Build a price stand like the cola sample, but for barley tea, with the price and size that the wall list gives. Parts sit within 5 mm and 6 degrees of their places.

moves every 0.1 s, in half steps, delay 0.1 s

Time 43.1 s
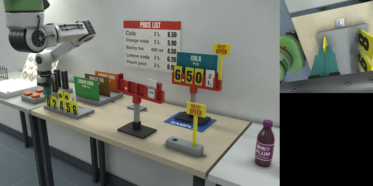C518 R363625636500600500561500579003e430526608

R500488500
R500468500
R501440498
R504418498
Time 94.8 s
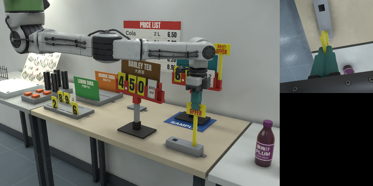C518 R554593497500600500561500579004e474530480

R497418501
R494402505
R486396517
R475398529
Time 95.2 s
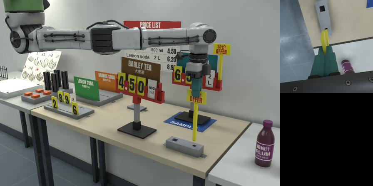C518 R554578497500600500561500579004e473522479

R463404543501500503500
R455412551502500504500
R449420562504500505500
R447424563
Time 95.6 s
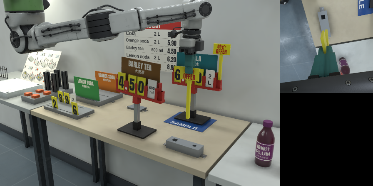C518 R547558506499600501561500579004e471511477

R447426563502502504500
R445424562
R446424564502500504500e488454506
R450436558502500504500e490454510
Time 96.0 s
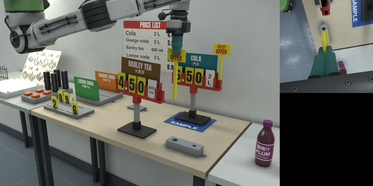C518 R536542519497600502561500579004e469503476

R461466546e492474504
R474496531e497494501
R488516514502500501500
R498520503
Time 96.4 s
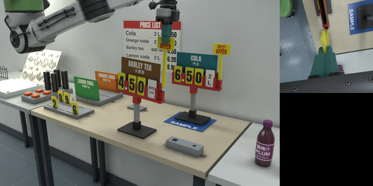C518 R527534529496600503561501579004e467496478

R500514500
hold
hold
hold
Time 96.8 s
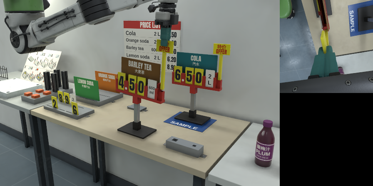C518 R527537529495600503561500579004e467498477

hold
R496502502
R495504504
R496504502
R500504500
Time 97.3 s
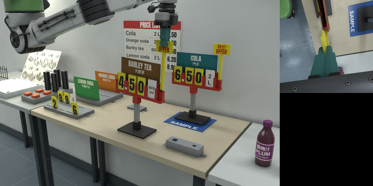C518 R526537530495600503561500579004e467498477

R500506500
R499506502
R497508501
R498508499
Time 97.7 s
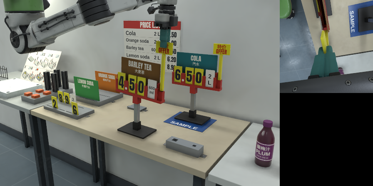C518 R526538530495600503561500579004e467499476

R500510500
R500510500
R498510499
R498510499
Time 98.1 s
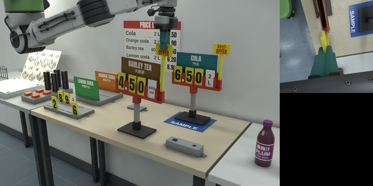C518 R526541530495600503561500579004e467500476

R500510500
R499510502
R499510502
R500512500
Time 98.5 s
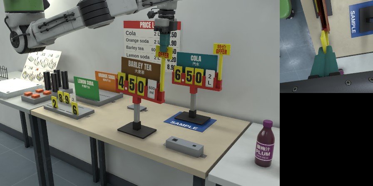C518 R526543530495600503561500579004e467501475

R500512500
R498510499
R498510499
R498510499
